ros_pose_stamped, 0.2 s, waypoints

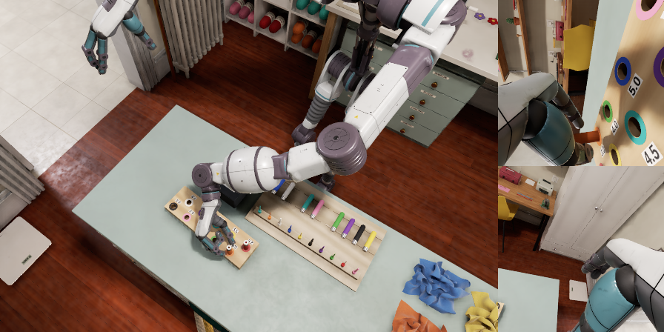R 750 -291 586, -1 0 -100, 98 -20 -1, 119, tips 21 -13 152, 30 130 154, 6 130 155. L 830 131 71, -8 79 -60, -99 -13 -5, 15, tips 21 -33 154, 23 -83 155, 9 -53 91. Base. Camera 1027 414 1242, -35 -33 -87, -70 72 1
right_pose: {position: {x: 0.7501, y: -0.2910, z: 0.5860}, orientation: {x: -0.775, y: -0.632, z: 0.001, w: 0.002}}
right_gripper: {position: 0.1190}
right_thumb: {thumb_x: 0.0214, thumb_y: -0.0135, thumb_z: 0.1519}
right_index: {index_x: 0.0299, index_y: 0.1296, index_z: 0.1536}
right_middle: {middle_x: 0.0058, middle_y: 0.1303, middle_z: 0.1545}
left_pose: {position: {x: 0.8301, y: 0.1305, z: 0.0713}, orientation: {x: -0.680, y: 0.582, z: 0.320, w: 0.310}}
left_gripper: {position: 0.0151}
left_thumb: {thumb_x: 0.0214, thumb_y: -0.0327, thumb_z: 0.1536}
left_index: {index_x: 0.0226, index_y: -0.0834, index_z: 0.1552}
left_middle: {middle_x: 0.0091, middle_y: -0.0529, middle_z: 0.0909}
base: {forward: 0.0000, left: 0.0000, turn_left: 0.000}

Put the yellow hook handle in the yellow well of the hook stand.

right_pose: {position: {x: 0.7509, y: -0.2913, z: 0.5856}, orientation: {x: -0.775, y: -0.632, z: 0.001, w: 0.002}}
right_thumb: {thumb_x: 0.0213, thumb_y: -0.0134, thumb_z: 0.1520}
right_middle: {middle_x: 0.0057, middle_y: 0.1302, middle_z: 0.1545}
left_pose: {position: {x: 0.8227, y: 0.1094, z: 0.0913}, orientation: {x: -0.678, y: 0.585, z: 0.322, w: 0.306}}
left_gripper: {position: 0.0155}
left_thumb: {thumb_x: 0.0217, thumb_y: -0.0326, thumb_z: 0.1537}
left_index: {index_x: 0.0226, index_y: -0.0834, index_z: 0.1551}
left_middle: {middle_x: 0.0086, middle_y: -0.0535, middle_z: 0.0919}
